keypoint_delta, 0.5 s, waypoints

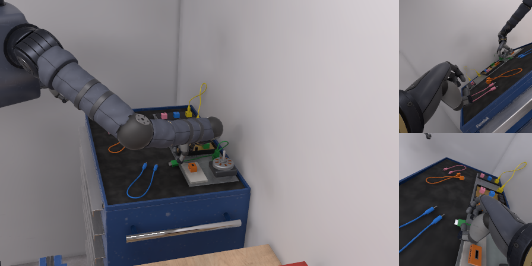R -35 809 1419, -37 93 1, -24 -11 97, 17, tips 17 25 107, 17 70 108, 6 43 75, -10 41 66, -21 39 60. L -432 718 1680, 74 67 -3, -67 74 4, 8, tips 17 -30 106, 18 -64 108, 6 -43 74, -10 -40 66, -21 -39 60. Base. Camera 841, 3 45 89, 100 -6 0

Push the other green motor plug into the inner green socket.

R500528500t500500500i500500500m500500500r500500500l500500500 L500500500497503500503497500t500500500i500500500m500500500r500500500l500500500 B500500500
